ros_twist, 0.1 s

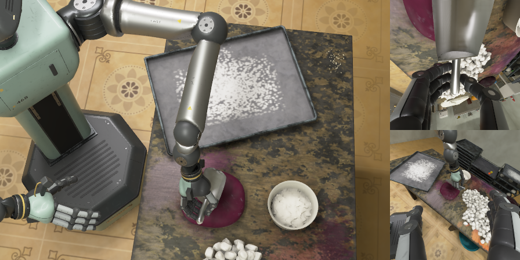R 495 -80 439, 28 78 -56, 94 -11 31, 126, tips 0 -75 145, 23 74 147, 0 74 147, -23 74 147. L 651 184 181, 48 -16 -86, 72 63 28, 13, tips 0 17 144, 23 -13 146, 0 -14 146, -23 -14 147. Camera 996 -52 1848, -31 21 -93, 61 80 -2

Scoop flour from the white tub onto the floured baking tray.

right_twist: {linear: {x: 0.000, y: 0.000, z: 0.000}, angular: {x: 0.00, y: 0.00, z: 0.00}}
right_gripper: {position: 0.126}
right_thumb: {thumb_x: 0.000, thumb_y: 0.000, thumb_z: 0.000}
right_index: {index_x: 0.000, index_y: 0.000, index_z: 0.000}
right_middle: {middle_x: 0.000, middle_y: 0.000, middle_z: 0.000}
right_ring: {ring_x: 0.000, ring_y: 0.000, ring_z: 0.000}
left_twist: {linear: {x: 0.160, y: 0.143, z: 0.111}, angular: {x: -0.45, y: -0.48, z: -0.25}}
left_gripper: {position: 0.000}
left_thumb: {thumb_x: 0.000, thumb_y: 0.000, thumb_z: 0.000}
left_index: {index_x: 0.000, index_y: 0.000, index_z: 0.000}
left_middle: {middle_x: 0.000, middle_y: 0.000, middle_z: 0.000}
left_ring: {ring_x: 0.000, ring_y: 0.000, ring_z: 0.000}
